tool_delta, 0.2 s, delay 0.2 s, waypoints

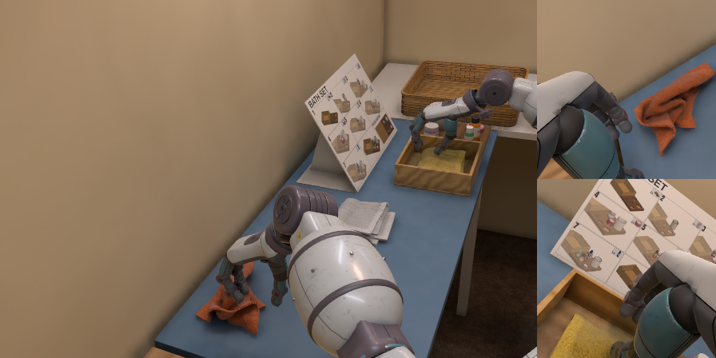R 404 807 1507, -21 97 9, -88 -23 43, 35, tips 21 30 153, 30 85 154, 6 86 154. L -80 753 854, 0 100 -1, 92 0 -40, 52, tips 21 -22 153, 30 -94 155, 6 -94 155. Camera 1693, -4 50 86, 100 8 0

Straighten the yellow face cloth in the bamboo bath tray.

R501501513497499500502t500499500i500502500m500501501 L500500500499500501501t500500500i500500500m500500500
